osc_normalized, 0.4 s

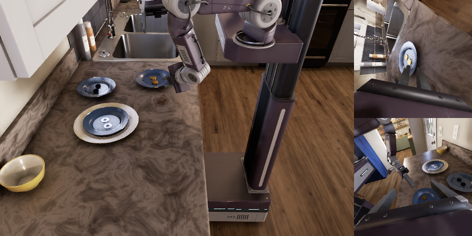R 419 -74 230, -9 88 -47, 100 7 -7, 110. L 376 98 58, 46 -68 -57, -32 48 -82, 20. Camera 317 1109 665, 1 -78 -62, -100 -2 0

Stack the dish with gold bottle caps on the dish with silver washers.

[0.000, 0.000, 0.000, 0.000, 0.000, 0.000, -1.00, 0.038, -0.051, -0.117, -0.211, -0.145, -0.001, 0.63]
